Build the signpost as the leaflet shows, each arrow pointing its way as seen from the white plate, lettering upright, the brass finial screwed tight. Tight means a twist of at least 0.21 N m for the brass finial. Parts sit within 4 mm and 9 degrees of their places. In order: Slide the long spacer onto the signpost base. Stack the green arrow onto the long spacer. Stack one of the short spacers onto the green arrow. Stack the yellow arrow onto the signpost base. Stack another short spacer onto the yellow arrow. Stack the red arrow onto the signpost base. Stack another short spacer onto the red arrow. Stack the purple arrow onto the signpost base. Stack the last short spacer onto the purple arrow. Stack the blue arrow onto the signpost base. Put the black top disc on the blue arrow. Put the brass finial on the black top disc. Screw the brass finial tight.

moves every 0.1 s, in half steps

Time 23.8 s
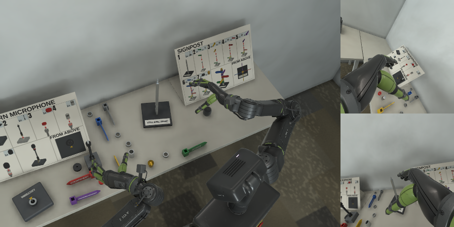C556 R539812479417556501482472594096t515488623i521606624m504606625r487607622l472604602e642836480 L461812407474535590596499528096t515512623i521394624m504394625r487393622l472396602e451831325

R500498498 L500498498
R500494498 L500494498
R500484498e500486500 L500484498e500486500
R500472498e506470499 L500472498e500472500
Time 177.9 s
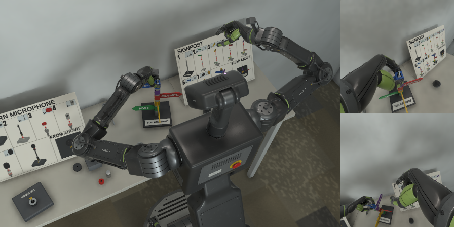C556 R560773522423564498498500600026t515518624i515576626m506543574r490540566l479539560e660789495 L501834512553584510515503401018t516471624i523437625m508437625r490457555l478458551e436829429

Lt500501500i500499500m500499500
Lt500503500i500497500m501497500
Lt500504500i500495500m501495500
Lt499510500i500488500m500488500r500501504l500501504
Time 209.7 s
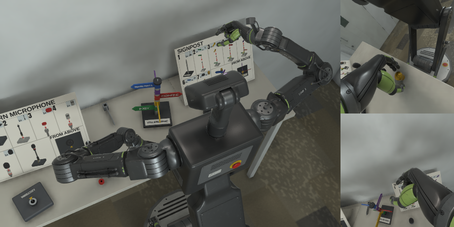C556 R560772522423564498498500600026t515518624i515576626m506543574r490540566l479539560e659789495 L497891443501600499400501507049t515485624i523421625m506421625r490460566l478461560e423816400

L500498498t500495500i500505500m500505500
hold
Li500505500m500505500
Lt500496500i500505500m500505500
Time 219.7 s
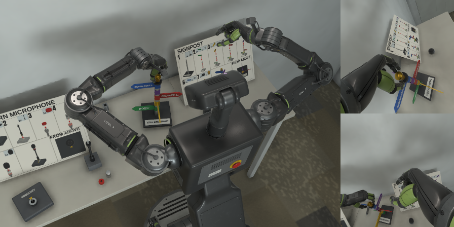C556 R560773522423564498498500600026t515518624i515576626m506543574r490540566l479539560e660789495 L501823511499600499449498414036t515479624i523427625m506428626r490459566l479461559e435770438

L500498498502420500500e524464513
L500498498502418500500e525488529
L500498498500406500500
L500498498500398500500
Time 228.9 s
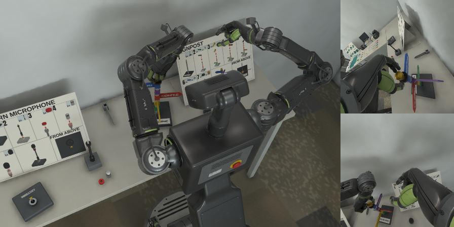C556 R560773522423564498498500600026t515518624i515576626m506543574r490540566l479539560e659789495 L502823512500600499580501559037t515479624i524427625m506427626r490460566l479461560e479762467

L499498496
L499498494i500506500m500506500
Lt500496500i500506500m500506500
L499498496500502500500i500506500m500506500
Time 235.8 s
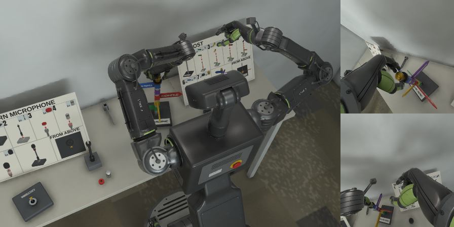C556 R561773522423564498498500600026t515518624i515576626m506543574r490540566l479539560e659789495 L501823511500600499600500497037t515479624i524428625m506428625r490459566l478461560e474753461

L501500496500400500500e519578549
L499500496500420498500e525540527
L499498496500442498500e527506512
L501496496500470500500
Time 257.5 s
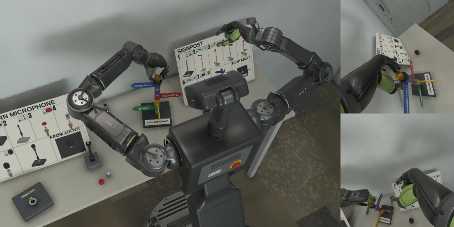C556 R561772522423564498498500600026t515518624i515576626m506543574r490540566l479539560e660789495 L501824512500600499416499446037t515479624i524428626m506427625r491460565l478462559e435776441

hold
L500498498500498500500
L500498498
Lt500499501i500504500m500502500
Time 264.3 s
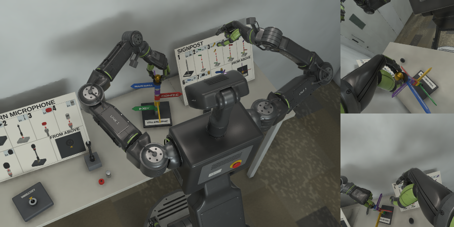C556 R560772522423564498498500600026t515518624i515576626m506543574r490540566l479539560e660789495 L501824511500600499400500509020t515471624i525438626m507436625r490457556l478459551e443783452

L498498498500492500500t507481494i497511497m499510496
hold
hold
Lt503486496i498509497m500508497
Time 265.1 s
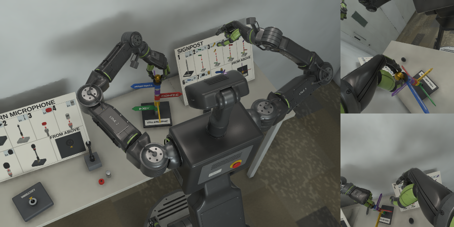C556 R560773522423564498498500600026t515518624i515576626m506543574r490540566l479539560e660789495 L501824512500600499400500504024t517473624i525434626m506433625r490457556l478459551e442783452

L500498500484470500500t499508500i499490499m500492500r500502504l500501501
L498500500474450496500t499505500m500495500l501502506e497486495
L496500501467434491500i500496499m500498500r500502507l501502505
L494498501464428488500i500501500r500500504l500501503
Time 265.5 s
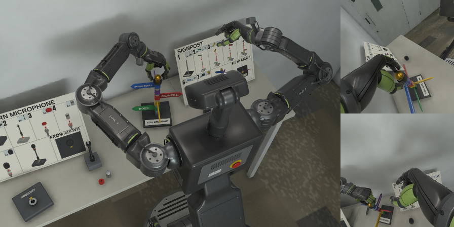C556 R560773523423564498498500600026t515518624i515576626m506543574r490540566l479539560e659789495 L501824512507598481405500468038t516479624i524425625m506427625r490459560l479461556e441781449

L492498502467430483500r500500504l500500502
L490502500470430478500e468506460
L491502496473428473500i500501500r500500502l501500502e465502453
L490502494476426468500r500500502e459504440
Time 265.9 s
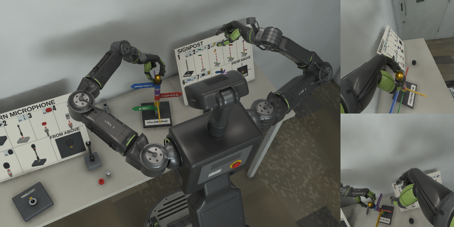C556 R560772522423564498498500600026t515518624i515576626m506543574r490540566l479539560e660789495 L501824512536588469436499423037t515479624i524427625m506427625r490459564l478461558e434782441

L490502494482430467500l500500502e463502439
L492500494488444474500r500501501l500500501
L496498493493460479500
L499498494497478488500
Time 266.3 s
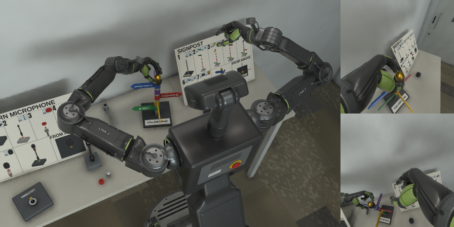C556 R560772522423564498498500600026t515518624i515576626m506543574r490540566l479539560e660789495 L500824512564575483475499403037t515479624i524428625m506427625r490460566l479461559e428782430

L500500498
hold
hold
L501498496500500500500t500495500i500505500m500505500
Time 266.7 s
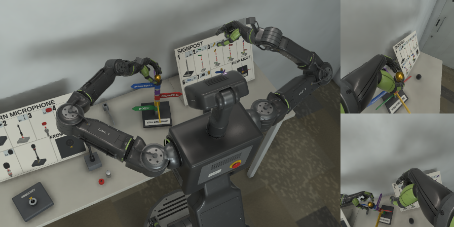C556 R560773523423564498498500600026t515518624i515576626m506543574r490540566l479539560e660789495 L500825512565574485478499403037t515479624i524428625m506427625r490460566l479461559e427782429

L501498496
Lt499495500i500505500m500505500
Lt499496500i500505500m500505500
Lt500496500i500505500m500505500
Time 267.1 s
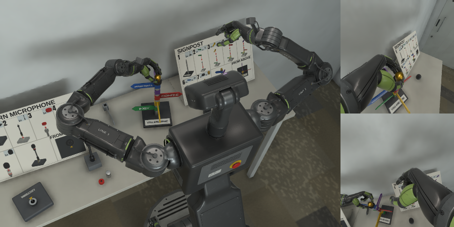C556 R560772522423564498498500600026t515518624i515576626m506543574r490540566l479539560e660789495 L501825512565574485478499403025t515474624i524434626m506434625r490460566l479461559e427782429

Lt500498500i500506500m500505500
Lt501493498i499503499m500503499
Lt502480494i498509497m500508496r500500497l500500498
Lt503468487i497514494m499513493l501500497
Lt504467486i498516494m499514493r500500497
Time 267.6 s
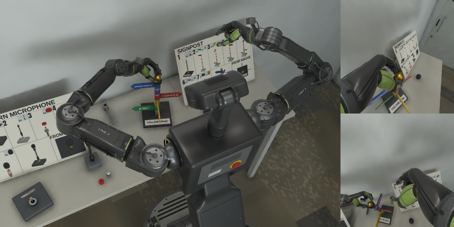C556 R560773522423564498498500600026t515518624i515576626m506543574r490540566l479539560e660789495 L501825512565574484478499403020t515471624i523436625m506436625r490460564l479461558e427782429

Lt504467487i498517494m499515493r500500497l501499497
Lr500500497
Li497518494r500500497l500500498
Lm501514494r500500497l500500498
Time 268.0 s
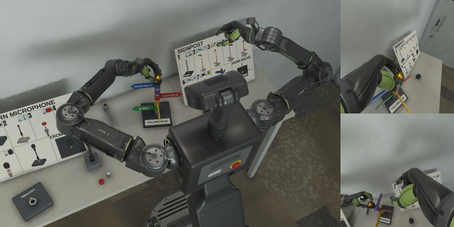C556 R560772522423564498498500600026t515518624i515576626m506543574r490540566l479539560e660789495 L500825512565574484478499403019t516470624i525436625m505437624r491460560l479460555e427782429

L500500500500510500500
L500504502500526500500r500499498l500499498
L503506503500546500500
L505504505500568500500t500468486m500512494r499499498l500499498e543536580
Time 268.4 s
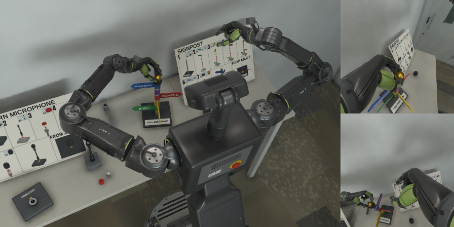C556 R560772522423564499498500600026t515518624i515576626m506543574r490540566l479539560e660789495 L500825512561574472460499408019t518471624i525436626m506438624r491459558l479459552e430787435

L507502505500570500500
L507502503502556500500
L506502499502538500500t498468486m499510496r500498499l500499500
hold
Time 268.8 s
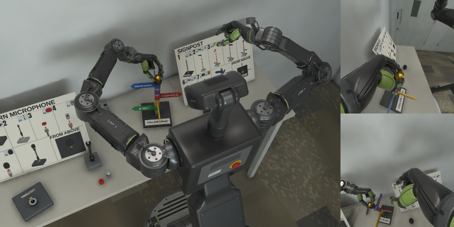C556 R560773523423564498498500600026t515518624i515576626m506543574r490540566l479539560e659790496 L501825513545574450426500433018t519471624i525436626m506439623r490458556l478459551e440791450

hold
hold
L501502496t497468486m501510496
Lt498483495i498510497m501505498
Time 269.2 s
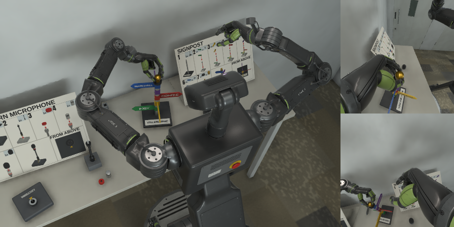C556 R560772522423564498498500600026t515518624i515576626m506543574r490540566l479539560e659790495 L501825512544574450425500434018t518470624i524436626m505439624r490457556l478458551e440791450

Lt501500500i500501500m500501500
Lt500502500i500498500m499498500
Lt500503500i500496500m499496500
L499500494500490500500t498507499i500492499m500490500r500501502l500501501
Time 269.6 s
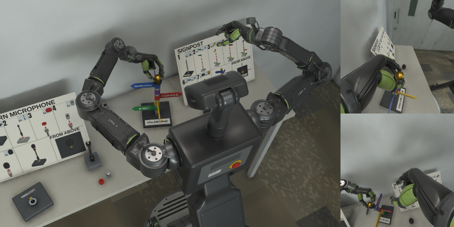C556 R560773522423564498498500600026t515518624i515576626m506543574r490540566l479539560e659790495 L501826512544574449425500434024t519474624i524433626m505437624r490457556l478458551e440791450

L497496495500472500500t497507500m501491501r500503503l501502505
L492494492500448500500t497505500i499496500r500502506l500501503
L491494490500426502500t498501500m501498501r500501504l501501505
L493492487500424500500t499499500l500501504
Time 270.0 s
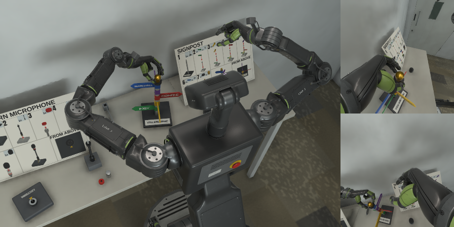C556 R560773522423564498498500600026t515518624i515576626m506543574r490540566l479539560e659790496 L500825512559575469455499411038t516480624i524427625m506428625r490460561l478460555e431789437

L497494488502438498500i500501500r500500502
L498496492502460498500r500500502l500501502
L500496498500484500500r500500502
Lr500500502l501500501
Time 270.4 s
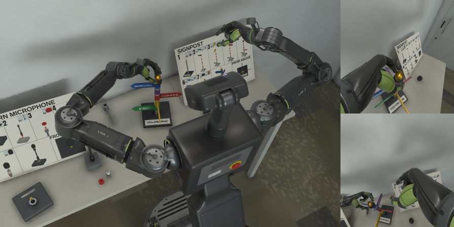C556 R560772522423564498498500600026t515518624i515576626m506543574r490540566l479539560e659790496 L500824511566574489484499401037t516479624i524428625m506428625r490460564l478461559e427782427

L500500500500500500500r500500502
Lr500500502
hold
hold
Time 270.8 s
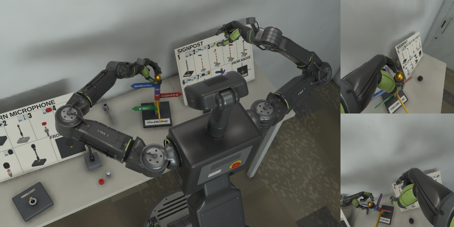C556 R560773522423564498498500600026t515518624i515576626m506543574r490540566l479539560e659790496 L500825512566574489485499401036t516479624i524428625m506428625r490460566l479461560e427782427

hold
L499498496
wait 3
Lt499495500i500505500m500504500
L501496496
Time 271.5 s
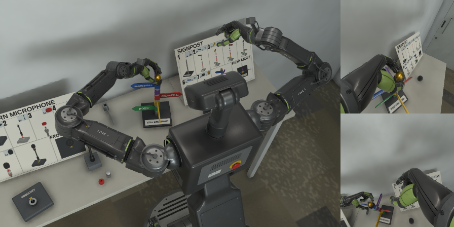C556 R560772522423564498498500600026t515518624i515576626m506543574r490540566l479539560e659790496 L500825512566574489484499401034t515478624i524429625m506429625r490460566l479461560e427782427

Li500505500m500504500e500492500
Lt500496500i500505500m500504500
Lt500496500i500505500m500504500
Lt500496500i500503500m500505500
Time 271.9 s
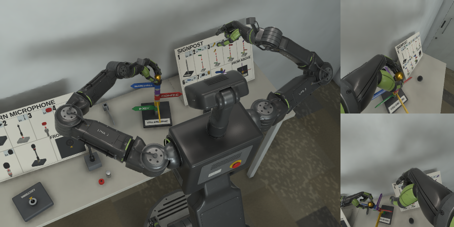C556 R560773522423564498498500600026t515518624i515576626m506543574r490540566l479539560e660789495 L501824512566574489485499401024t515473624i524434626m506434625r490460566l479461560e427781427

Lt500496499i499504499m500502499
Lt502483495i498510497m500507497r500500498l500500498
Lt503471489i498515495m500513494r500500497
Lt503468487i498517494m500515494r500500497l501500497
Lt503468487i497518494m499516494r500500497
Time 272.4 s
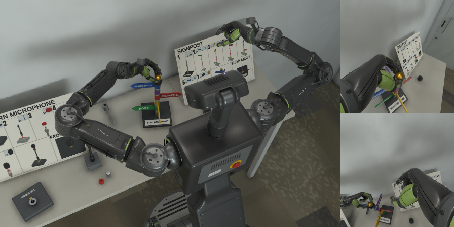C556 R560773522423564498498500600026t515518624i515576626m506543574r490540566l479539560e660789495 L501825511566574489484499401020t515470624i524435626m507435625r490460563l479461557e427781427

Lt503469487m499516493r500500497l501499497
Lr500500497
Li498518493r500500497l500500498
Lr500499497l500500498
hold
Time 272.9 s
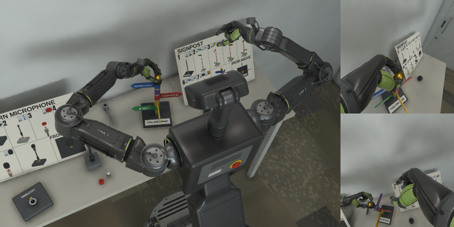C556 R560773522423564498498500600026t515518624i515576626m506543574r490540566l479539560e660789495 L501825511566574489485499401020t515470624i524436625m506435625r491460558l479460553e427781427

Lr500499498l500499498
hold
hold
L500502500500514500500r499499499l500499499
L500506502500532500500
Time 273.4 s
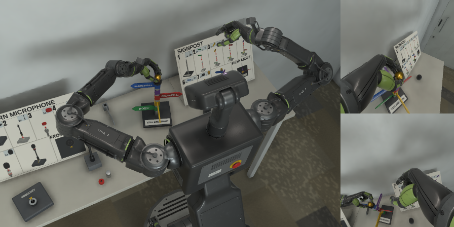C556 R560772522423564498498500600026t515518624i515576626m506543574r490540566l479539560e660789495 L501825512565574484477499403020t516471624i524436625m506436624r490459557l478459551e427783428

L501506504500550500500
L503506503500564500500m499514495r500498499
L505502503500570500500e550528583
L505500503500570500500t497468486m500510496
